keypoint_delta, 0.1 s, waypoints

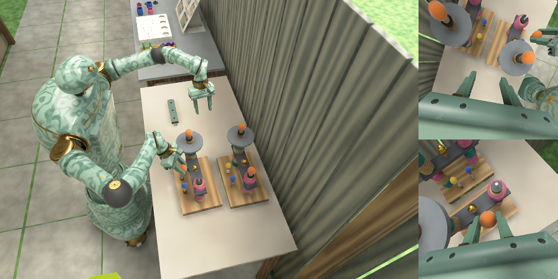R -119 1078 686, 49 87 -8, -16 0 -99, 33. L -26 934 913, 9 96 -25, -93 0 -36, 52. Base. Camera 1309, 0 79 62, 100 0 0

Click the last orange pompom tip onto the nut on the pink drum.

R543472471497501489502500511 L500500501499499499499499499 B500500500
